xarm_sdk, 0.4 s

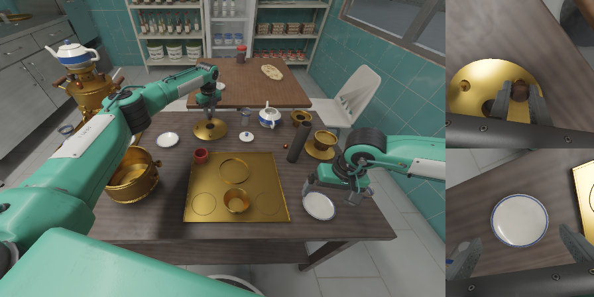R 478 -208 786, 0 0 -100, -8 100 0, 110. L 809 272 763, 0 1 -100, 80 -60 0, 24. Base. Head 15 46. Camera 134 21 1275, 67 18 -72, 26 -96 0
right.set_servo_cartesian([478.2, -207.6, 786.2, -179.8, 0.2, -175.2])
right.set_gripper_position(849)
left.set_servo_cartesian([809.1, 272.3, 762.9, -179.8, -0.6, 52.8])
left.set_gripper_position(189)
base.move(0.0, 0.0, 0.0)
head.move(15.3, 45.9)

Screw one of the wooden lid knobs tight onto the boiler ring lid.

right.set_servo_cartesian([478.1, -207.7, 786.3, -179.8, 0.2, -175.2])
left.set_servo_cartesian([808.7, 272.7, 762.6, -179.2, -0.3, 19.8])
left.set_gripper_position(96)
base.move(0.1, 0.0, 0.0)
